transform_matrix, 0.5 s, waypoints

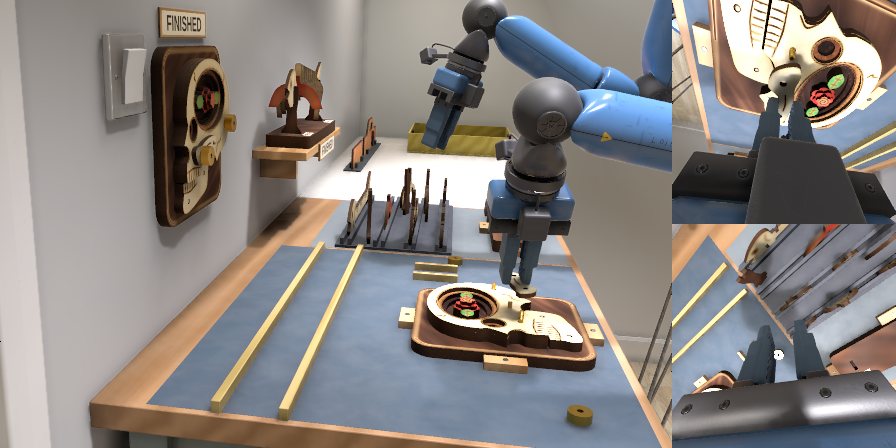R 487 -199 196, 31 1 -95, -46 -87 -16, 24. L 364 179 84, 5 -31 -95, 99 14 0, 14. Camera 454 1082 371, 15 -95 -25, -99 -17 3
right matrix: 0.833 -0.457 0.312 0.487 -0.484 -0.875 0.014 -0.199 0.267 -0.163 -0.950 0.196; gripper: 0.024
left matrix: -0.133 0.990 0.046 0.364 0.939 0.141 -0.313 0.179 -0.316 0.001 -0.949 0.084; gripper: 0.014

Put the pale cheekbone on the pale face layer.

right matrix: 0.833 -0.457 0.312 0.487 -0.484 -0.875 0.013 -0.199 0.267 -0.162 -0.950 0.196
left matrix: -0.136 0.990 0.046 0.367 0.941 0.143 -0.306 0.190 -0.309 0.002 -0.951 0.069; gripper: 0.009
